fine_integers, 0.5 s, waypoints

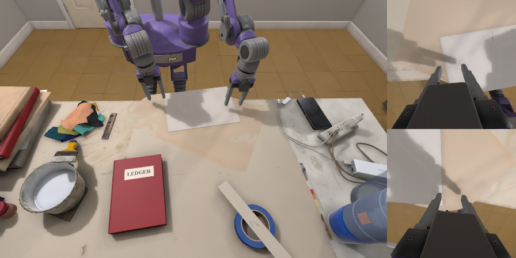R 317 10 38, -1 9 -100, 8 -99 -9, 50. L 357 332 38, 2 -8 -100, 9 -99 8, 50. Camera 889 144 629, -56 3 -83, 3 100 1
31692,996,3828,-30512,-1278,114,5000,35672,33171,3800,30588,1344,183,4985

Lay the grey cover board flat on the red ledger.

28173,4092,4028,-29844,-2216,237,5000,25027,31655,3800,29849,2211,152,4985
